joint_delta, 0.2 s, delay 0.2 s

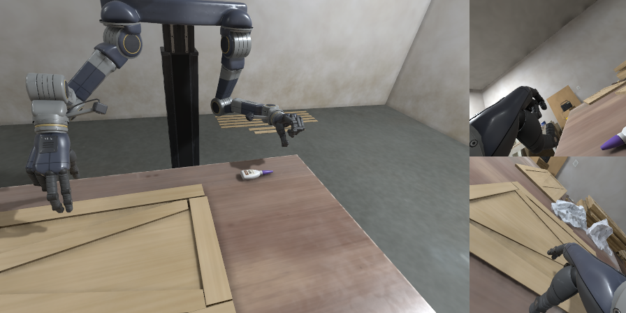R joints 54 56 -56 87 41 -79 10, 580 -333 76, 0 -2 -100, 100 2 0, 96, tips 16 -12 123, 24 106 124, 6 103 125, -10 40 66, -22 39 59. L joints 17 -11 10 110 96 -29 -87, 507 286 105, 89 -7 -45, -46 0 -89, 17, tips 17 -25 107, 17 -70 107, 6 -43 74, -10 -40 66, -21 -39 60. Torso joints 481. Camera 1094 -105 490, -78 27 -56, 28 96 7

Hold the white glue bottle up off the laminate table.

R484500499518489485527478t499516501i500486500m500488500r500500500l500500500 L500500500500500500500501t500500500i500500500m500500500r500500500l500500500
